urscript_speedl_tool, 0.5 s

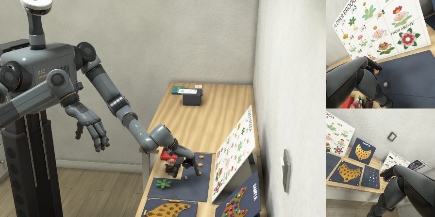R -251 611 1215, 0 100 0, 84 0 -55, 96, tips 17 -13 122, 29 106 123, 6 107 125, -18 107 121. L 81 927 1524, -1 100 1, -93 0 -36, 58, tips 17 4 124, 28 -98 126, 6 -43 87, -13 -40 67. Base. Camera 967, -1 38 92, 100 2 0

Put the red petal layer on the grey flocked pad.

speedl(in_tool([0.000, 0.000, 0.000, 0.00, 0.00, 0.00]), a=5) # right
rq_move(0) # right
set_thumb([0.000, 0.000, 0.000]) # right
set_index([0.000, 0.000, 0.000]) # right
set_middle([0.000, 0.000, 0.000]) # right
set_ring([0.000, 0.000, 0.000]) # right
speedl(in_tool([0.000, 0.000, -0.006, 0.00, 0.00, 0.00]), a=5) # left
rq_move(84) # left
set_thumb([-0.001, -0.010, 0.005]) # left
set_index([-0.001, 0.013, 0.003]) # left
set_middle([0.000, 0.001, -0.007]) # left
set_ring([0.000, 0.000, 0.000]) # left
set_base([0.000, 0.000, 0.000])
